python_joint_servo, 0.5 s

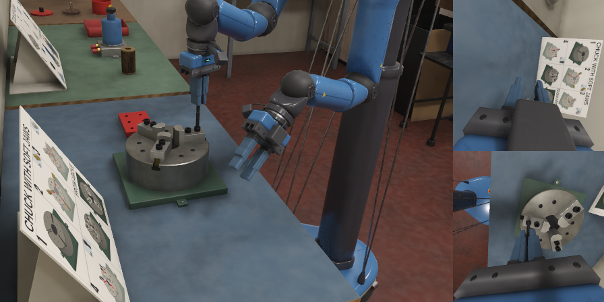R joints -43 43 68 0 -111 105, 510 183 216, 0 0 -100, 88 47 0, 7. L joints 30 -9 119 0 -60 69, 480 449 166, 66 39 -64, 70 -1 72, 30. Torso joints 783. Base. Camera 791 1251 685, -28 -83 -49, -96 29 6
right.servo_j([-0.750, 0.757, 1.183, -0.005, -1.939, 1.825])
right.gripper.move(0.007)
left.servo_j([0.529, -0.153, 2.080, 0.001, -1.051, 1.203])
left.gripper.move(0.030)
torso.move(0.783)
base.move(0.000, 0.000, 0.000)

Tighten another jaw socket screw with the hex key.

right.servo_j([-0.749, 0.768, 1.187, -0.002, -1.957, 1.561])
right.gripper.move(0.000)
